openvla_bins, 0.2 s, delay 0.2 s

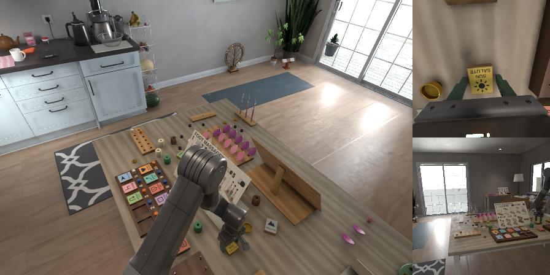R 102 468 1021, -3 76 65, -82 35 -45, 66. Base. Camera 1042, 3 -76 -65

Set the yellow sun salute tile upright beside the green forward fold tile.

128 128 128 128 128 128 98 128 128 128
